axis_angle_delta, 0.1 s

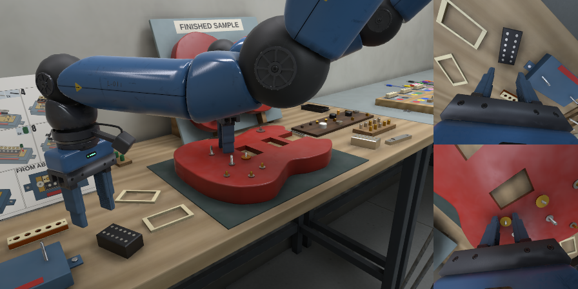R 568 47 61, 0 0 -100, -85 52 0, 29. L 541 416 60, 0 0 -100, -24 97 0, 48. Base. Camera 58 587 340, 67 -66 -35, -72 -70 -5

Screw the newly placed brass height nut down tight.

right position: 0.0 0.0 0.1; rotation: 0.00 0.00 1.00 27.5
